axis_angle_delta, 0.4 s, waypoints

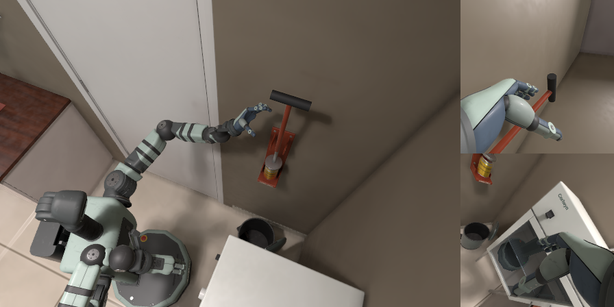R 336 -90 1250, 0 0 -100, 100 0 0, 81, tips 13 -10 103, 18 89 104, 3 90 105, -11 90 102. L 614 336 1504, 60 -63 49, -35 -76 -54, 81, tips 13 8 104, 18 -85 106, 3 -87 105, -11 -87 102. Camera 549 -208 2261, -3 48 -88, 100 6 0

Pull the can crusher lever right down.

right position: 0.0 -0.1 0.0; rotation: 0.70 -0.72 0.06 0.1
left position: 1.9 2.0 6.7; rotation: -0.98 -0.18 -0.01 24.3; gripper: 8.0; thumb: 0.0 0.0 0.0; index: 0.0 -0.1 0.0; middle: 0.0 0.0 0.0; ring: 0.0 0.0 0.0
